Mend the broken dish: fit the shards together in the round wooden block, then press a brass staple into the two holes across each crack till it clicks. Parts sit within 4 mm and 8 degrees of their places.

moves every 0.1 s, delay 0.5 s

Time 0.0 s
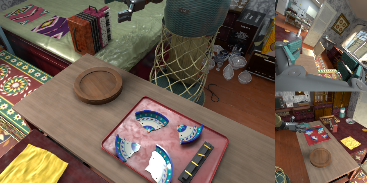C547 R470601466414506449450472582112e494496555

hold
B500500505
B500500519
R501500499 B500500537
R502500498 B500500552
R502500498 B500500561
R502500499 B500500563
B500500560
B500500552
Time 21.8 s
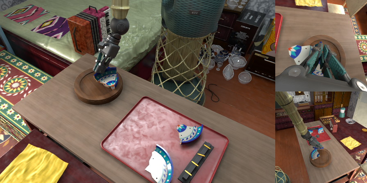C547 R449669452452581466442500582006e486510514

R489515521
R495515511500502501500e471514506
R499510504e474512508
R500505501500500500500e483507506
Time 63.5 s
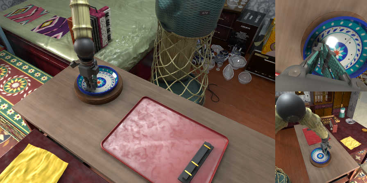C547 R441690439499600499540501592005e439540517

R500504500
R501505500
R501506500
R501504500
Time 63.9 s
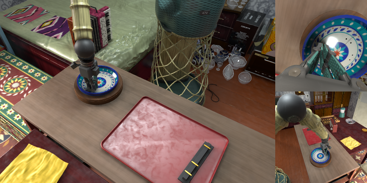C547 R441692439499600500540501592005e439541516

hold
hold
R501502500
R501501500
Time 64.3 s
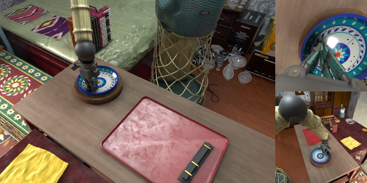C547 R441694439499600500540501592005e439542515

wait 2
R501500500500500500520
R501499500
hold
R501498500
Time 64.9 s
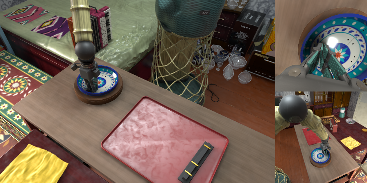C547 R441694439499600500540501592005e439542515

R501492500
R501485500
R506476497e504488510
R514471492500501500500e508485508
R526474484500502500500e514485495
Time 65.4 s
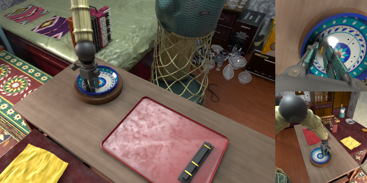C547 R441694439499600500540501592026e439542515

R537482477500502500500e519488482
R544492473500502500500e522493472
R545498472500503500500e524497467
R545501472500503500500e525499466
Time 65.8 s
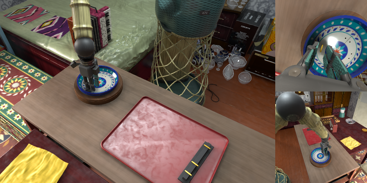C547 R443686438499600499540501591026e441537518

R546501471499503500500e526500467
R546501471499503499500e527500468
R546500472499503499500e528500469
R546500472499503500500e529501470
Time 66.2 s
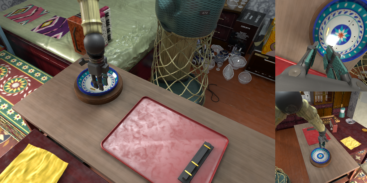C547 R459680428499600499543501590026e451533507

R546500472500504500500e530503471
R545501472500504499500e530504472
R545501471499503499500e530504473
R545501472499503499500e531505474
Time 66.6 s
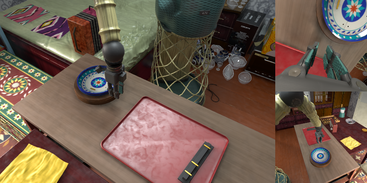C547 R478680415499600499548501588026e464533492

R546500472499504500500e532506475
R545500472499504500500e532507477
R545500472499503499500
R545501472499503499500
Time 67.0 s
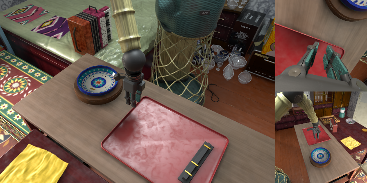C547 R498680402499600500552501585026e478534479

R546501472499503500500
R546501472500503500500
R545500473500503500500
R545500472499503499500
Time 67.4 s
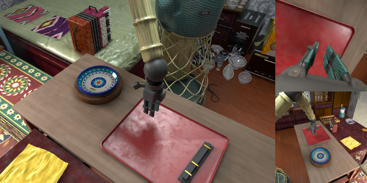C547 R518681390499600499557501582026e492538468

R545501472499503499500
R545502472499503500500
R545504473499503500500e531520484
R541508475
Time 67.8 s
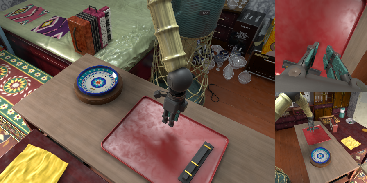C547 R538681377499600499561501579026e508543459

R534512479499502499500
R522516486
R511516493
R503512498
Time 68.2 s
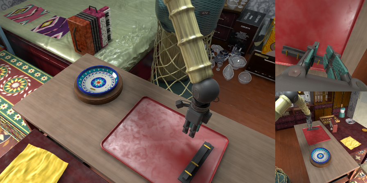C547 R558682365499600499564501577026e523551451

R500507500
hold
hold
hold
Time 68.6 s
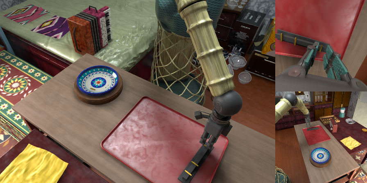C547 R571688357500600499566501575026e531560446

hold
hold
hold
R499500500
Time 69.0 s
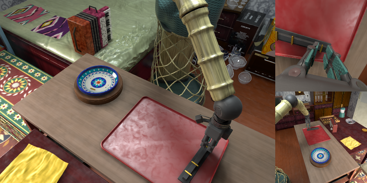C547 R571690356500600498566501575026e531561445

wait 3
R501505501501500500488
R500510501
R500510500
R500506500500501499500
hold
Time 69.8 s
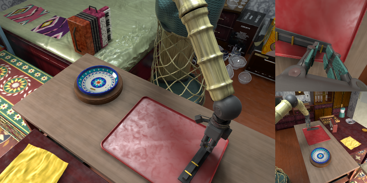C547 R571690356500600498566501575026e531561445

R500499500500500500500
hold
hold
R500500501500500500486
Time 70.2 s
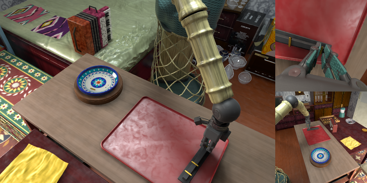C547 R571694356501600499566500575014e531563444

hold
hold
hold
R500499500
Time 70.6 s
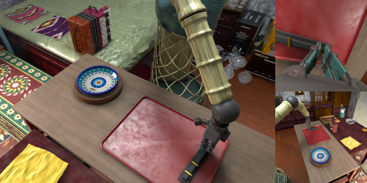C547 R571694356501600499567500575014e531564444

R500494500
R500487500
R498478503
R493472508500499500500
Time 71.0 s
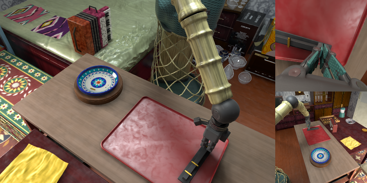C547 R571694357501600499567500575004e531564444

R481472517500498500500
R470477526500498500500
R464486533501498500500
R461494535501497501500e467477519
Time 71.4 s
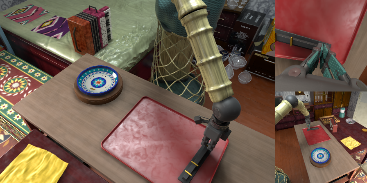C547 R570689357501600499567500575004e530560446

R460498535501497501500
R460499536501497500500
R461499536501497500500
R461500536501497501500
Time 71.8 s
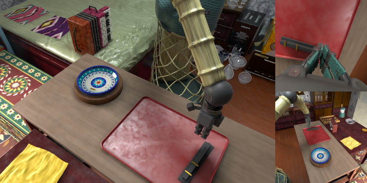C547 R559679367501600498564500577004e520546454

R461500536501497501500
R460500536501497501500
R460499536500497501500
R461499536500497500500
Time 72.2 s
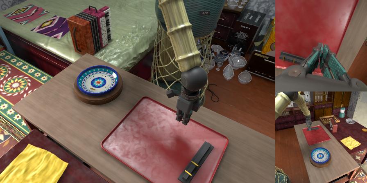C547 R541679383501600499561500580004e506538463

R461499535501497500500e468491525
R460499535501497501500e469492525
R460500535501497501500
R461499536501497501500
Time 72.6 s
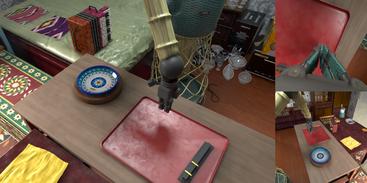C547 R524679399500600499557501582004e494531473

R462499536500497501500
R461499535500497501500
R461499535501497501500
R461499535501497501500
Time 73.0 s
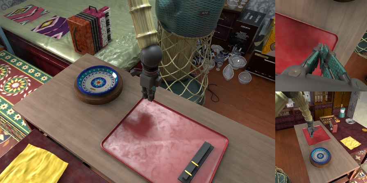C547 R507679415501600499553501585004e480527485

R460499536501497501500e473497535
R461499536500497500500
R460499536500497500500
R461499535501498501500
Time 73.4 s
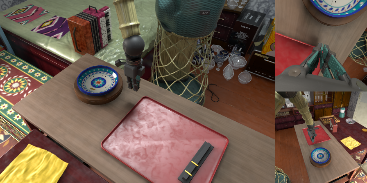C547 R490679430500600499549501587004e469524498

R461500534501498501500e498490522
R462503534501497501500e511485510
R468510530e514490497
R474517523500499501500e506499491
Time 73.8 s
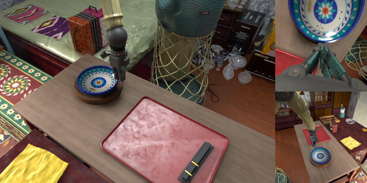C547 R472679446501600499544501590004e456523515

R484521513500499501500e500507486
R493520505e499509483
R499513501e501507486
R501506499e501504492
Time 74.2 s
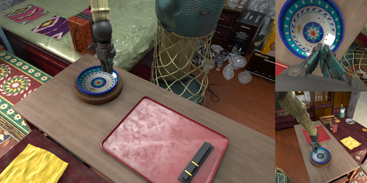C547 R457681461500600499541501591004e457519521

Re500502497
hold
hold
hold
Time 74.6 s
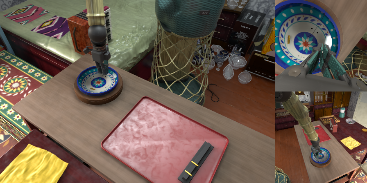C547 R452690464500600500541501591004e456522516

hold
hold
R501499500
hold
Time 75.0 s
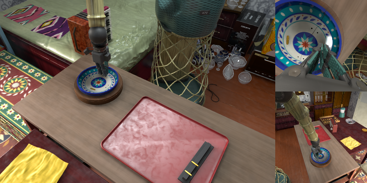C547 R452690464499600499541501591004e456523515

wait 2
R501502501
R501505501500499501500
R501505501
R501503500500500500500
R500503500
R500504501
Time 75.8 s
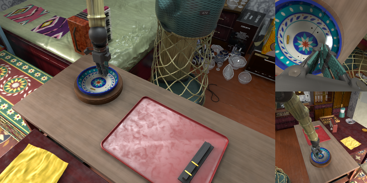C547 R453690464499600499541501591004e457523515

R501507500
R501509500
R501507500
R501506500
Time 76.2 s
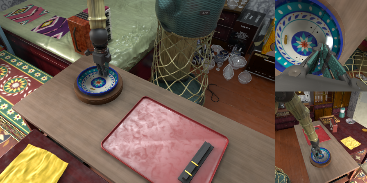C547 R453692465499600499540501592004e457524512

R501502500
R501499500
R501498500
hold
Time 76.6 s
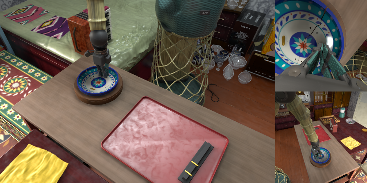C547 R452694465499600499540501592005e457525510

hold
hold
R501498499500500500520
hold
